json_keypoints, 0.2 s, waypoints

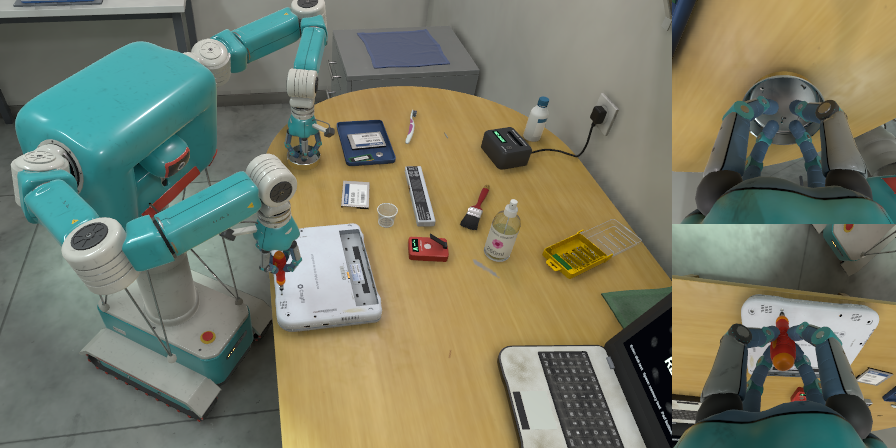R 529 -164 879, 1 3 -100, 7 100 3, 17, tips 0 -16 121, 14 0 122, 0 14 122, -16 0 122. L 333 292 775, 0 0 -100, 58 -82 0, 22, tips 0 17 123, 18 0 123, 0 -18 123, -18 0 123. Base. Camera 921 -764 1674, -30 65 -69, 90 44 3
{"right": {"points": [528.7, -167.9, 998.5, 528.3, -182.7, 878.0, 530.7, -146.2, 879.1], "thumb": [0.0, -15.6, 121.5], "index": [13.9, 0.0, 122.0], "middle": [0.0, 14.4, 122.1], "ring": [-16.2, 0.0, 122.0]}, "left": {"points": [332.9, 292.3, 895.2, 344.5, 275.3, 775.2, 320.5, 309.4, 775.3], "thumb": [0.0, 17.5, 123.2], "index": [17.6, 0.0, 123.2], "middle": [0.0, -17.7, 123.1], "ring": [-17.5, 0.0, 123.3]}, "base": [0.0, 0.0, 0.000]}

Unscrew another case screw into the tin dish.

{"right": {"points": [529.7, -166.8, 997.9, 524.5, -173.0, 877.6, 536.5, -154.7, 878.2], "thumb": [0.0, 14.3, 98.5], "index": [-25.0, 7.0, 86.1], "middle": [5.0, -25.6, 84.1], "ring": [22.7, 8.0, 88.1]}, "left": {"points": [332.8, 292.3, 895.1, 344.5, 275.3, 775.1, 320.4, 309.5, 775.1], "thumb": [0.0, 17.6, 123.2], "index": [18.1, 0.0, 123.6], "middle": [0.0, -17.8, 123.0], "ring": [-17.9, 0.0, 123.5]}}
